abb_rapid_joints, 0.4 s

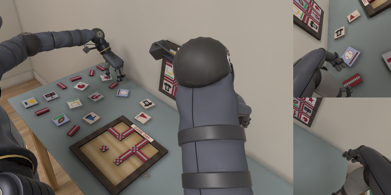R joints 119 71 -74 117 -89 98 -135, 437 -312 377, 0 0 -100, 100 0 0, 96, tips 15 -12 123, 21 106 124, 4 106 125, -13 107 122, -28 104 102. L joints 76 50 -79 54 118 -71 -73, 625 367 53, 0 0 -100, -37 93 0, 43, tips 15 -18 124, 24 -76 126, 7 -76 125, -10 -40 66, -22 -39 59. Torso joints 633. Camera 108 -479 721, 52 59 -62, 78 -62 7
T_ROB_R: MoveAbsJ [118.9,71.3,-74.2,116.9,-88.7,98.3,-134.7], vmax, fine, tool0;
T_ROB_R: g_MoveTo 96.0;
T_ROB_R: Set_thumb [15.0,-12.1,123.1];
T_ROB_R: Set_index [21.1,105.7,124.2];
T_ROB_R: Set_middle [4.0,106.3,125.3];
T_ROB_R: Set_ring [-12.5,106.7,121.6];
T_ROB_R: Set_little [-28.1,104.4,102.2];
T_ROB_L: MoveAbsJ [75.8,50.1,-79.3,53.6,118.3,-70.8,-73.1], vmax, fine, tool0;
T_ROB_L: g_MoveTo 43.0;
T_ROB_L: Set_thumb [14.9,-17.7,124.3];
T_ROB_L: Set_index [23.9,-75.7,125.7];
T_ROB_L: Set_middle [6.6,-75.7,125.4];
T_ROB_L: Set_ring [-9.9,-40.1,65.9];
T_ROB_L: Set_little [-21.5,-39.3,59.4];
Set_torso [633.0];

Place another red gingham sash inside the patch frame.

T_ROB_R: MoveAbsJ [118.8,71.3,-74.3,116.9,-88.7,98.3,-134.7], vmax, fine, tool0;
T_ROB_R: Set_thumb [14.9,-12.0,123.1];
T_ROB_L: MoveAbsJ [75.0,49.2,-78.9,50.9,118.4,-71.0,-74.8], vmax, fine, tool0;
T_ROB_L: Set_thumb [14.8,-17.8,124.3];
T_ROB_L: Set_index [23.8,-75.8,125.7];
T_ROB_L: Set_middle [6.6,-75.8,125.4];
T_ROB_L: Set_ring [-10.0,-40.3,65.5];
T_ROB_L: Set_little [-20.8,-39.5,59.2];
